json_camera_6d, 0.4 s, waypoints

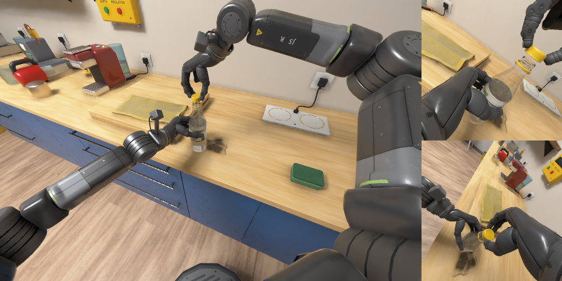R -44 -144 497, -2 72 69, -83 -39 39, 25, tips 15 27 124, 23 68 125, 6 67 125, -10 43 56, -22 42 51. L -48 -47 596, 88 8 46, 29 67 -68, 54, tips 14 -7 125, 21 -75 125, 4 -77 125, -13 -76 122, -28 -73 109. Head -22 42. Camera 480, 1 -72 -70
{"right": {"position": [-0.044, -0.144, 0.497], "rotation": [-0.553, 0.570, -0.608, -0.833, -0.393, 0.389], "gripper": 0.025, "thumb": [0.015, 0.027, 0.124], "index": [0.023, 0.068, 0.125], "middle": [0.006, 0.067, 0.125], "ring": [-0.010, 0.043, 0.056], "little": [-0.022, 0.042, 0.051]}, "left": {"position": [-0.048, -0.047, 0.596], "rotation": [0.365, -0.738, -0.567, 0.292, 0.669, -0.683], "gripper": 0.054, "thumb": [0.014, -0.007, 0.125], "index": [0.021, -0.075, 0.125], "middle": [0.004, -0.077, 0.125], "ring": [-0.013, -0.076, 0.122], "little": [-0.028, -0.073, 0.109]}, "head": [-0.383, 0.733]}

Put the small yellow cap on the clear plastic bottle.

{"right": {"position": [-0.045, -0.133, 0.506], "rotation": [-0.553, 0.570, -0.607, -0.833, -0.394, 0.388], "gripper": 0.010, "thumb": [0.015, 0.038, 0.121], "index": [0.023, 0.063, 0.124], "middle": [0.006, 0.062, 0.123], "ring": [-0.010, 0.043, 0.057], "little": [-0.021, 0.042, 0.051]}, "left": {"position": [-0.049, -0.047, 0.596], "rotation": [0.365, -0.739, -0.567, 0.292, 0.669, -0.683], "gripper": 0.039, "thumb": [0.014, -0.039, 0.120], "index": [0.020, -0.059, 0.122], "middle": [0.004, -0.068, 0.123], "ring": [-0.013, -0.070, 0.121], "little": [-0.027, -0.073, 0.109]}, "head": [-0.382, 0.733]}
